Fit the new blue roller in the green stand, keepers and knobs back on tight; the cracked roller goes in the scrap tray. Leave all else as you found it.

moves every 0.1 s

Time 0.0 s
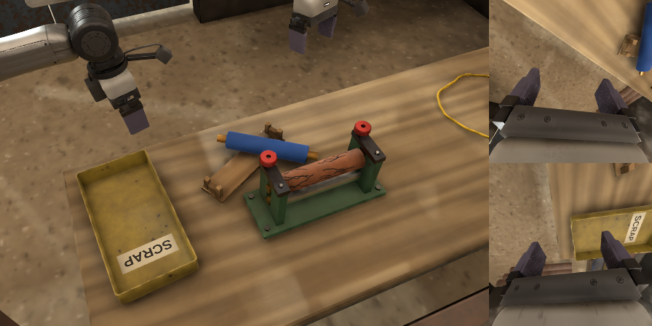C551 R445648401513599497552491415094e361607379 L540646457500599487430491429094e553601543

hold
B500503500
B500512500
B500525500
B500538500
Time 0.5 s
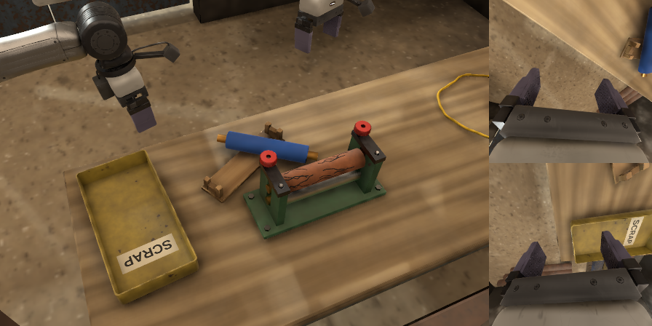C551 R451648403513599497552491415094e365607381 L545646459500599487430491429094e558601545

B500548500
B500556500
B500563500
B499566501
B499568501
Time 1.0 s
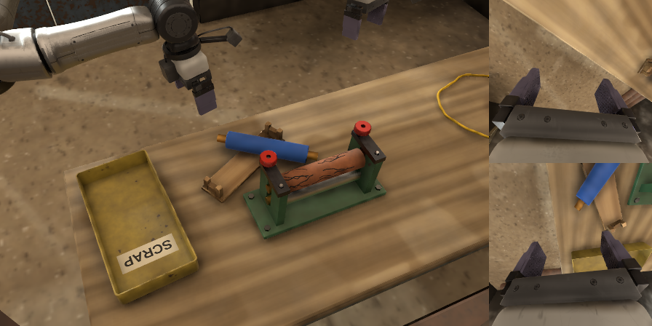C551 R480648415513599497552491415094e393607392 L575646472500599487430491429094e585601557

B500566500
B501563500
B500556500
B499548500
B500538500
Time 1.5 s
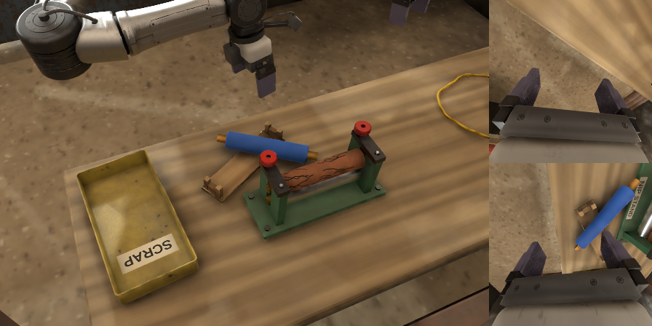C551 R508648427513599497552491415094e422607404 L603646483500599487430491429094e614601569

B500526500
B500513500
hold
hold
hold
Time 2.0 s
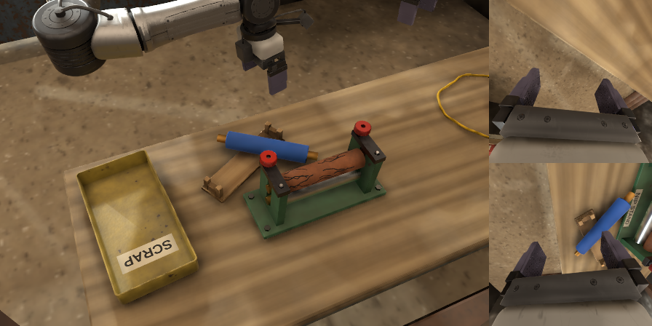C551 R512648428513599497552491415094e428607406 L606646485500599487430491429094e620601571

hold
hold
hold
hold
R500498497500503498466 L497499495499501499466
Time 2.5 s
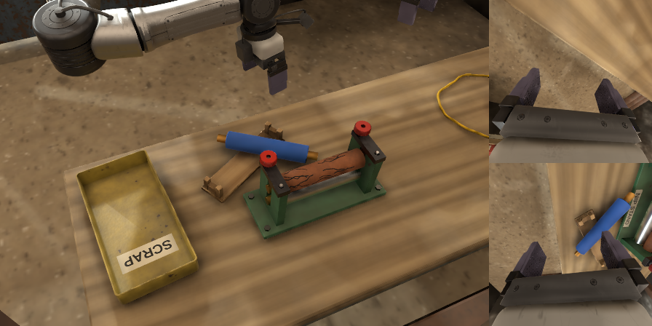C551 R512648428513599497552491415094e428607406 L607646485500599487430491429094e620601571

R500496493499507496500 L493497488498501498500
R499494488499512494500 L488496480496502497500
R499492484499515493500 L485495474495503496500
R500491482498517492500 L482493470494504495500
R500491482498517491500 L481492467494504495500
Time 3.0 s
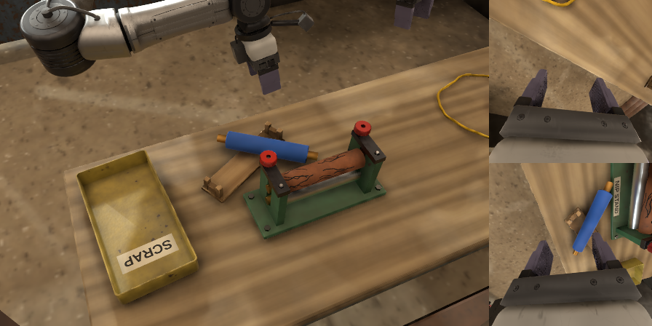C551 R513644421523597490528483405063e423608406 L600643473506598479426490433068e620620559

R500491482498517491500 L480492466494504495500
R499491482498517491500 L480492466494504495500e498513460
R499491482498517491500 L480492466493504494500e499504462
R500491482498517491500 L481492467493503494500e499500464
R500492483498517491500 L480493466493504495500e495504463
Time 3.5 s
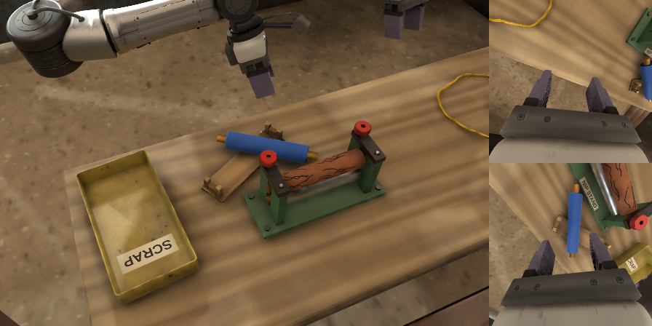C551 R512639412534591478495479402060e417608406 L589639455514593467421491439060e618628538

R499493482498518491500 L480494466493504495500
R498494482498518491500 L479495466494504494500
R499494482498517491500 L479496466494504494500
R499495482498517491500 L480496466493504495500
R498496481498517491500 L480497466493504495500
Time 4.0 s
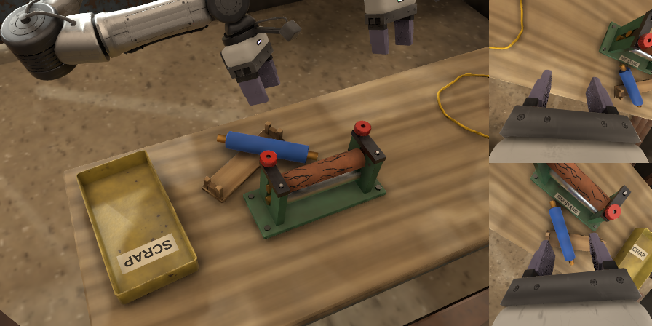C551 R512637402539584463461479410060e414610407 L579636437520587456416492446060e613632519

R498497480498517491500 L479497466493504495500
R498497480498517491500 L479498466493504495500
R498498480498517491500 L479499466493504494500
R498500480498518491500 L480500466493504494500
R498501480498518491500 L479501466494504495500
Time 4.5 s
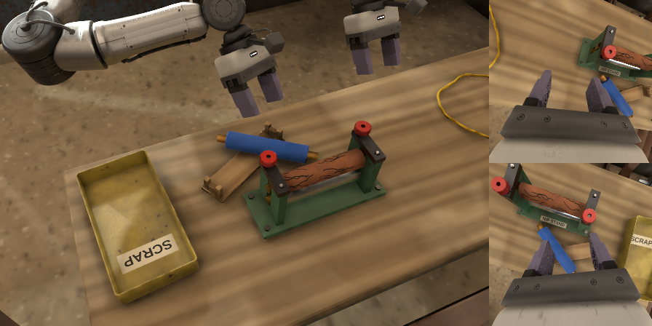C551 R511636392538577448432485428060e413614408 L568636419525579444412495453060e605634503

R498500480498517491500 L479501466494504495500
R498501480498517491500 L479501466493504494500
R497501480498517492500 L480501467493504494500e481504477
R497501482498516492500 L482500470494504495500
R497501482498515492500e503505501 L484500475495503496500
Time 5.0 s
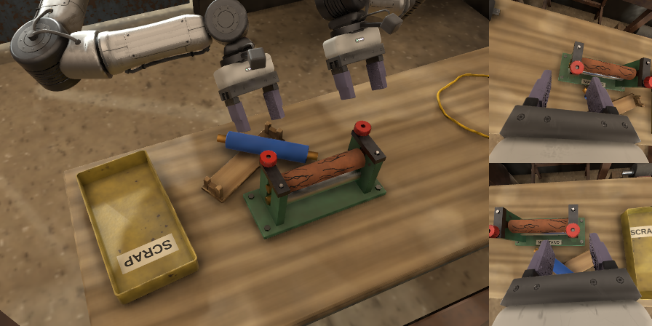C551 R509636383533570437414494449060e414619409 L559636403528571435409499459060e596635490

R498501486499512493500e503504501 L488500481496502497500
R499501491499509496500e503502500 L492500487497502498500
R500500496 L497500494
L499500498
R500499500500500500500 L500500500
R500500500
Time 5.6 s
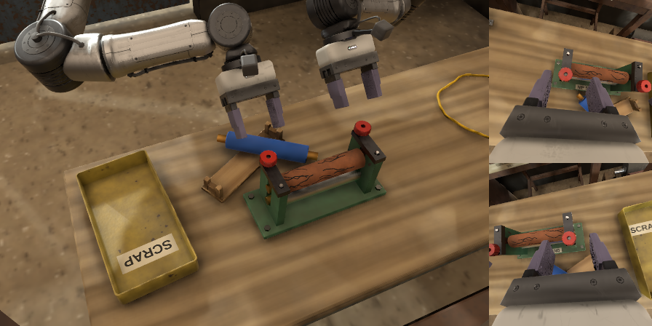C551 R509636378528567431408500462060e415619409 L555636397528567431408500462060e592635486

hold
hold
R501502499503500501486 L501502499503500502486
R502503498508500503500 L502503498507500503500
R503504496512500505500 L503504496512500505500
R503505495515500506500 L503505495516500506500
